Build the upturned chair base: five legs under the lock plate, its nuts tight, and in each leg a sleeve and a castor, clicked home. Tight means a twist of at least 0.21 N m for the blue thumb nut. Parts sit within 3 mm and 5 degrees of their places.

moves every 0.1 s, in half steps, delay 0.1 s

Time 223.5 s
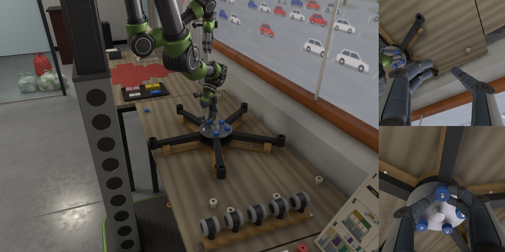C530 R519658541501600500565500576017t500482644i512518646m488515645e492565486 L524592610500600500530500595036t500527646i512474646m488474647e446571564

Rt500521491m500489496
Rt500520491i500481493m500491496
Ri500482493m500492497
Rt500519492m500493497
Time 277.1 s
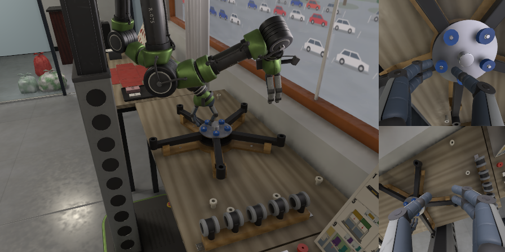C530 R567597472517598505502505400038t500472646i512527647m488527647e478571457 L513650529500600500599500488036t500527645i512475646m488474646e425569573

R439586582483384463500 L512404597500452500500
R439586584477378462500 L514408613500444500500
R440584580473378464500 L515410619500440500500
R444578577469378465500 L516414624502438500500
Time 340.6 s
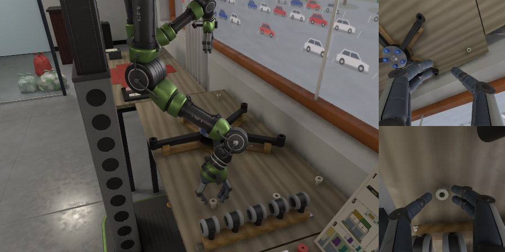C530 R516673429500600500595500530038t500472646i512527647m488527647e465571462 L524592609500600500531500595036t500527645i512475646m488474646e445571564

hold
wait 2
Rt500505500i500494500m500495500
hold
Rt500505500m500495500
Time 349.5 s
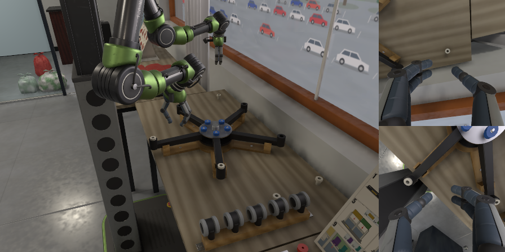C530 R486632498500600500594500466036t500473646i512526647m488526646e451562424 L540620647499600499500501600037t500528645i512474646m488473646e469566581

R603448457500564502500 L507514521
R614444452500572502500 L501504506500498500500
R625440450498580502500
R633436447498586502500
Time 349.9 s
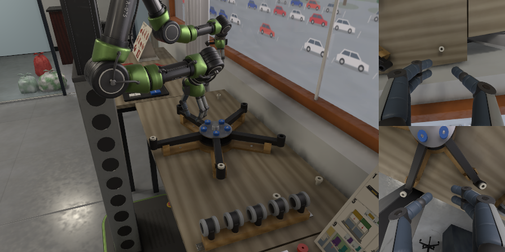C530 R504623491499600501574502433036t500473646i512526647m488526646e441563439 L542624653500600500496500600037t500528645i512474646m488473646e473563585

R642434444498590502500
R644434444498594500500
R642434444496598499500
R642432444496600497500
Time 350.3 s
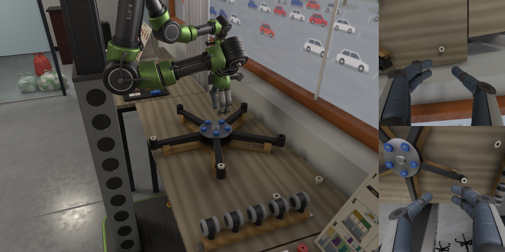C530 R528612482497600501530502405036t500473646i512526647m488526646e450568454 L542624653500600500496500600037t500528645i512474646m488473646e473563585

R639430446496600497500
R637432447497598495500
R631436451499594496500
R611446458499580496500
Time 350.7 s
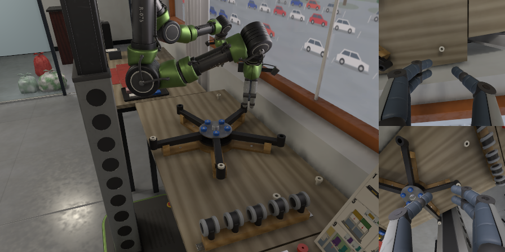C530 R552600473498600500471500404036t500473646i512526647m488526646e466571457 L542624653500600500496500600037t500528645i512474646m488473646e473563585

R583458470498560498500
R551474481498538498500
R524486489498520498500
hold
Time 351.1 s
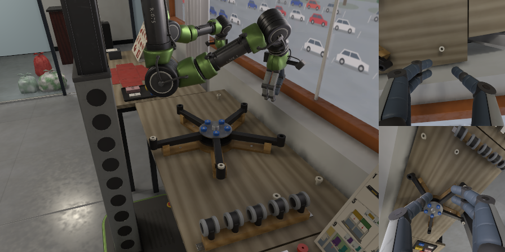C530 R569592467499600500436500423036t500473646i512526647m488526646e479571457 L543624653500600500496500600037t500528645i512474646m488473646e473563585

hold
hold
hold
hold
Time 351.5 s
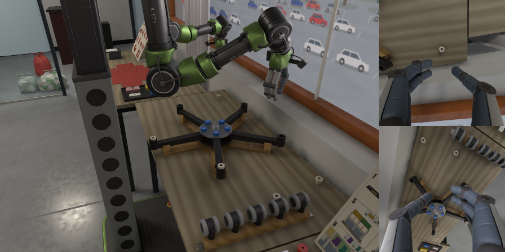C530 R570592467500600500433500425036t500473646i512526647m488526646e479571457 L542624653500600500496500600037t500528645i512474646m488473646e473563585

R498506500e502506500 L500504500e502506500
R498518500e502520500 L498516500e502518500
R498534500e502536500 L498534500e502536500
R498550500e500548500 L498548498e500546500
R498562498e498552500 L498562498e502552500
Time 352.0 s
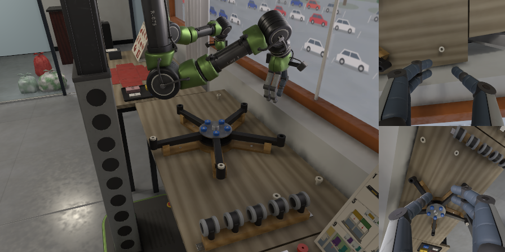C530 R570595467500600500433500425036t500473646i512526647m488526646e479574457 L542627653500600500496500600037t500528645i512474646m488473646e473566585

R498562498e498552500 L498562498e502552500
R498556498e500552500 L498556500e502552500
R498552500e502552500 L498550500e502552500
R498554500e502552500 L498552500e502552500
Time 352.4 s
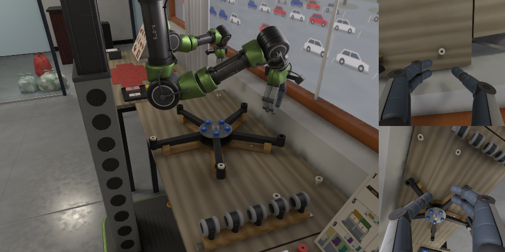C530 R570605467500600500433500425036t500473646i512526647m488526646e479583457 L543637653500600500496500600037t500528645i512474646m488473646e473575585

R498552500e502552500 L498550500e502552500
R498550500e502552500 L498548500e502552500
R498548498e504552501 L498548500e502552500
R498550498e504552501 L498550500e502552500
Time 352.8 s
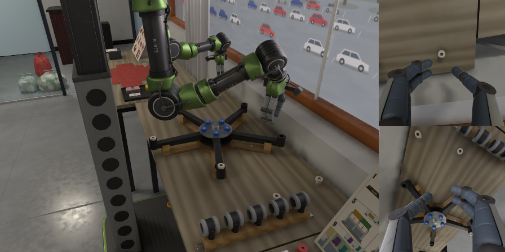C530 R570615467500600500433500425036t500473646i512526647m488526646e479592457 L542646653500600500496500600037t500528645i512474646m488473646e473584585

R498552498e502552500 L498552498e502552500
R498548500e504552501 L498548498e500552500
R498538500e508552499 L498536498e500552500
Re508536499 L498520500e500536500
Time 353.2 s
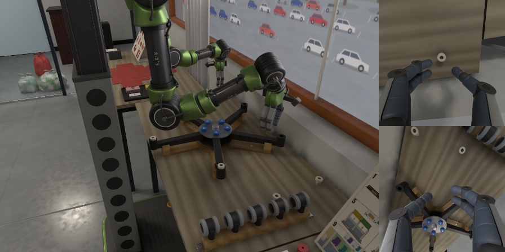C530 R570624467500600500434500425036t500473646i512526647m488526646e479602457 L542656653500600500496500600037t500528645i512474646m488473646e473593585

hold
hold
R498502500
hold
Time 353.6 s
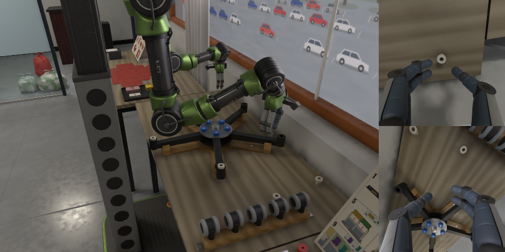C530 R570626467500600500433500425036t500473646i512526647m488526646e480606457 L542658653500600500496500600037t500528645i512474646m488473646e473598585

hold
hold
R498500498 L500516498
L500534498
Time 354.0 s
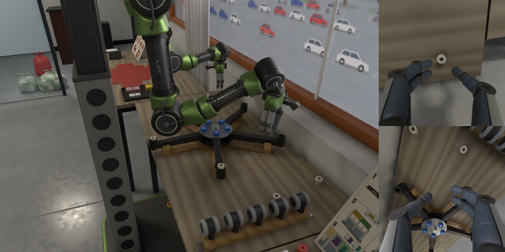C530 R570626467500600500434500425036t500473646i512526647m488526646e479606457 L542658653500600500496500600037t500528645i512474646m488473646e473598585

L500556498
L500568498
L500564498
L498550500
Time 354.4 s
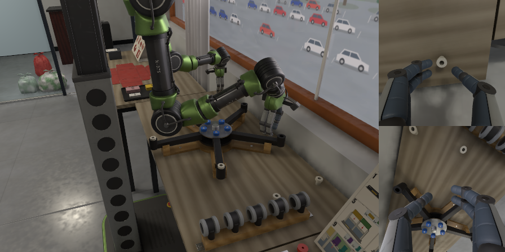C530 R570626467500600500434500425036t500473646i512526647m488526646e479606457 L543667653499600500496500600037t500528645i512474646m488473646e474598585

L498528500
hold
hold
hold
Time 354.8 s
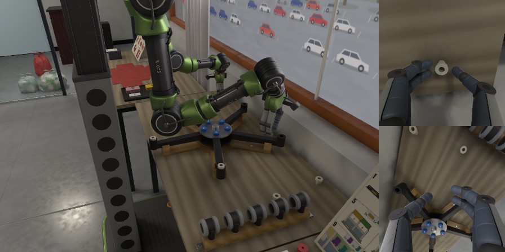C530 R570626467500600500434500425036t500473646i512526647m488526646e479606457 L543673653500600500496500600037t500528645i512474646m488473646e475597586

Lt500497500i500503500m500504500
Lt500496500i500504500m500505500
Lt500496500
Lt500496500i500504500m500505500
Lt500496500i500504500m500505500
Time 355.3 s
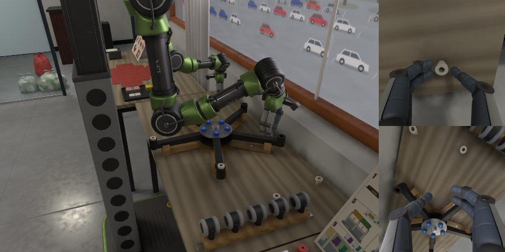C530 R570626467500600500434500425036t500473646i512526647m488526646e479606457 L543673653500600500496500600030t500525645i512477646m488477646e475597586

Lt500496500
Lt500496500i500504500m500505500
Lt500496500m500505500
Lt500496500i500504500
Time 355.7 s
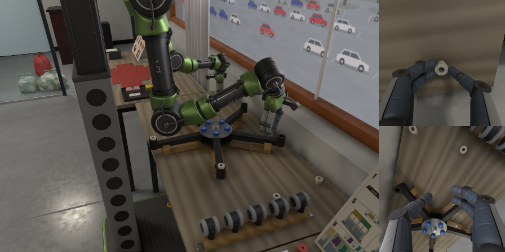C530 R570626467500600500434500425036t500473646i512526647m488526646e479606457 L543673653500600500496500600022t500520645i512481646m488482646e475597586

Lt500501500m500499500
Lt500499500i500499501m500501500
Lt500496499i500501500m500504499
Lt500491497i500504498m500507498
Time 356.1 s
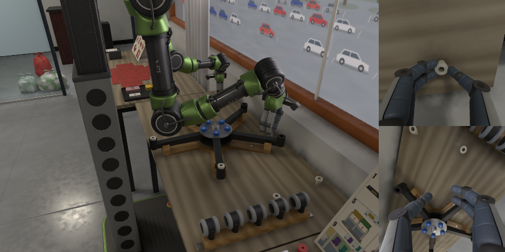C530 R570626467500600500434500425036t500473646i512526647m488526646e479606457 L543673653500600500496500600019t500519645i512483646m488483647e475597586

Lt500493498i500504498m500506498
L498496500i500505498m500506498
L498482500t500494498
L498464498t500493498i500506499m500507498
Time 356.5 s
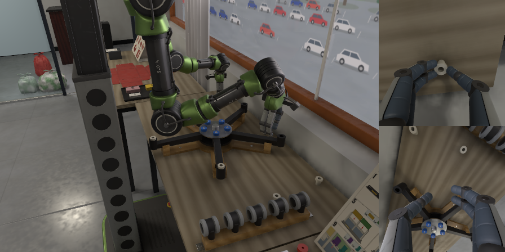C530 R570626467500600500434500425036t500473646i512526647m488526646e479606457 L543673653500600500496500600016t500517645i512483646m488485647e475597586

L498450498
L498448498i500506498
L500462500
L500480500t500492497
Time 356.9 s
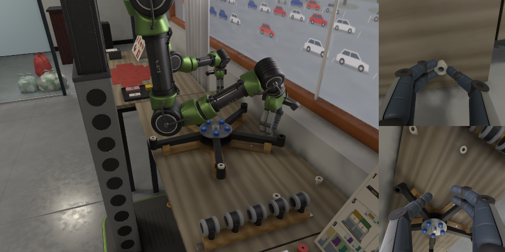C530 R570626467500600500434500425036t500473646i512526647m488526646e479606457 L543666653500600500496500600016t500517645i512483646m488485647e474598585

L498492500
hold
hold
hold
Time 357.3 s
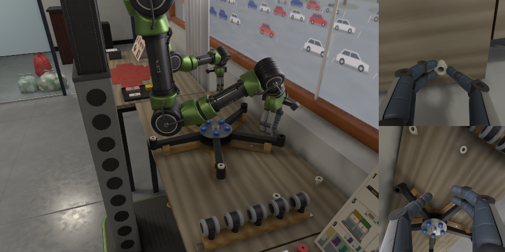C530 R570626467500600500434500425036t500473646i512526647m488526646e479606457 L543664653500600500496500600016t500517645i512483646m488485647e474598585

L486494486500498500500
L472488472500496498500
L447478446500494498500
L428470425500492498500
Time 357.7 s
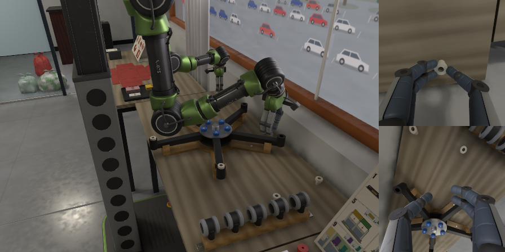C530 R570626467500600500434500425036t500473646i512526647m488526646e479606457 L541663651500600500495500600016t500517645i512483646m488485647e472599583

L410464408498490500500i500506498m500508497
L404462399498488500500t500491497i500507498m500509497
L400460396498488500500
L398460394498488500500
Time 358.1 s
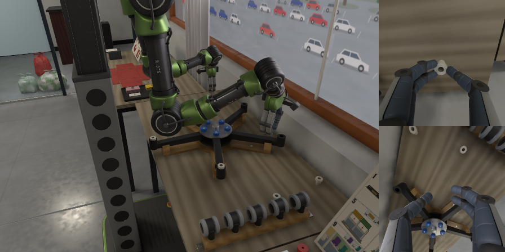C530 R570626467500600500434500425036t500473646i512526647m488526646e479606457 L527658636501600500489500599015t500517645i512483646m488485647e456605572

L398462394498488500500
L396462394496488499500
L396464394496488499500
L396464394496488499500
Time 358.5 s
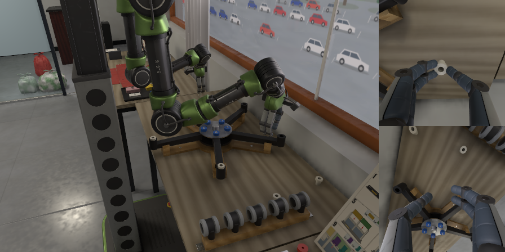C530 R570626467500600500434500425036t500473646i512526647m488526646e480606457 L510651618502600499482501598015t500517645i512483646m488485647e437606560

L398470396498488500500
L401476401498490500500
L416490415498490500500
L435504434
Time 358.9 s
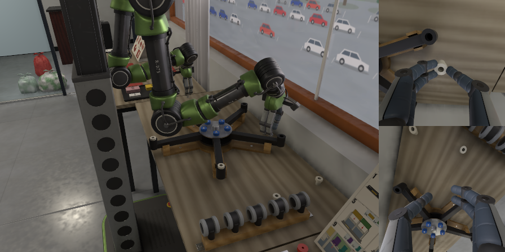C530 R570626467500600500434500425036t500473646i512526647m488526646e480606457 L493645600503600499475502597015t500517645i512483646m488485647e416602552

L459522460498496500500
L481532481
L493528493
hold
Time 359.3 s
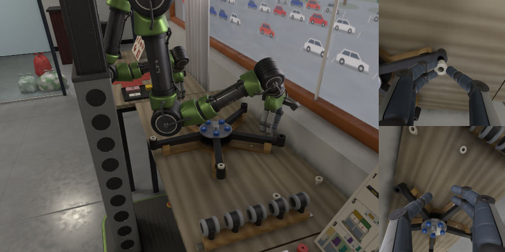C530 R570626467500600500434500425036t500473646i512526647m488526646e480606457 L484648591503600498472503596015t500517645i512483646m488485647e405598552

hold
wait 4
L500500502
hold
hold
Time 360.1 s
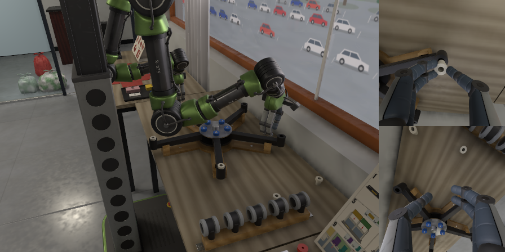C530 R570626467500600500434500425036t500473646i512526647m488526646e480606457 L484650591503600498472503596015t500517645i512483646m488485647e405598552

hold
L498502498
L499506496
L499516496
L498524498
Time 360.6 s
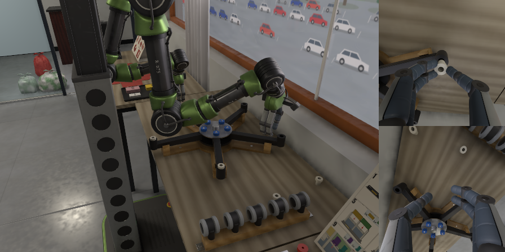C530 R570626467500600500434500425036t500473646i512526647m488526646e480606457 L484651590503600498472503596015t500517645i512483646m488485647e405598552

L498530500
L498530500
L498522500i500508497
hold
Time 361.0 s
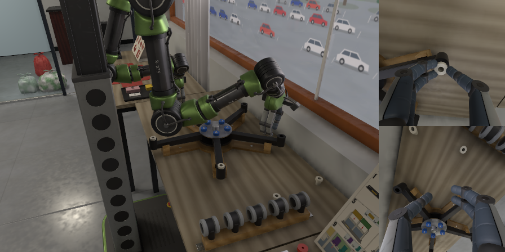C530 R570626467500600500434500425036t500473646i512526647m488526646e480606457 L484656590503600498472503596015t500517645i512483646m488485647e404598552

hold
L498500500
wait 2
Rt500499500i500501500m500501500 Lt500496499i500504499m500504499
Lt500499500i500501500m500501500
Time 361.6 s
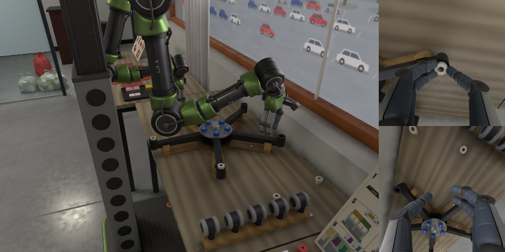C530 R570626467500600500434500425036t500473646i512526647m488526646e480606457 L484657590503600498472503596015t500517645i512484646m488485647e404598552

Lt500501500i500498500m500498500
Lt500502500i500497500m500497500
Lt500504500i500496500m500496500
Lt500508500i500492500m500490500
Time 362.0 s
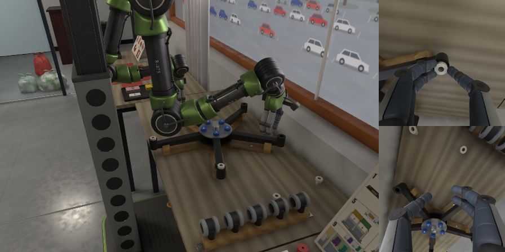C530 R570626467500600500434500425038t500472646i512527647m488527647e480606457 L484656590503600498472503596019t500519645i512482646m488483647e404598552

Lm500490500
Lm500493500
hold
Lt500501500
